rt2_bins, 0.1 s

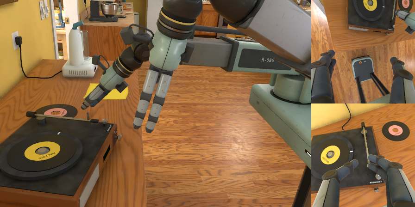R 741 -95 176, 65 -14 -75, -28 -96 -6, 23, tips 0 -20 145, 12 19 147, -12 20 147. L 577 181 314, 20 -28 -94, -20 -95 24, 126, tips 0 75 145, 12 -74 147, -12 -74 147. Camera 619 679 532, -9 -90 -42, -100 8 5

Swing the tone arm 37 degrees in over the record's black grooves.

0 129 127 121 126 127 130 209 128 128 128 128 128 128 128 128 128 128 128 128 128 128 128 0 128 128 128 128 128 128 128 128 128
